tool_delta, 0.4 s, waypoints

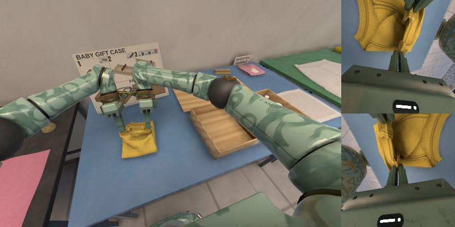R -97 419 310, 2 87 -48, -20 48 85, 5. L -202 417 291, 19 88 -44, 19 -47 -86, 4. Base. Head -18 48. Camera 495, 0 74 67, 100 0 0

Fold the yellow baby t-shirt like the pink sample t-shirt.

R500508503499500500501 L499492503501500500502 B500500500
